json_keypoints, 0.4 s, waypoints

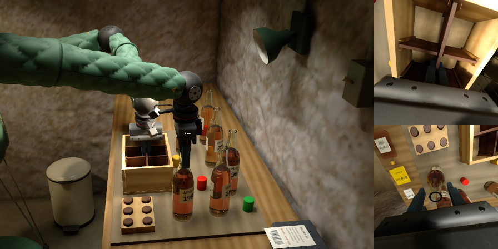R 777 -487 218, 0 0 -100, 7 100 0, 55. L 697 -237 87, 0 0 -100, -100 7 0, 5. Camera 582 -1369 756, 20 88 -43, 98 -21 3
{"right": {"points": [777.5, -487.1, 337.6, 774.9, -524.1, 217.5, 779.9, -449.5, 217.7]}, "left": {"points": [696.9, -237.4, 206.9, 684.3, -236.2, 86.9, 709.4, -237.8, 86.9]}}

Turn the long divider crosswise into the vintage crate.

{"right": {"points": [777.9, -486.6, 337.6, 776.1, -503.8, 217.5, 778.4, -469.1, 217.6]}, "left": {"points": [696.8, -237.4, 206.7, 659.3, -234.5, 86.8, 734.0, -239.4, 86.7]}}
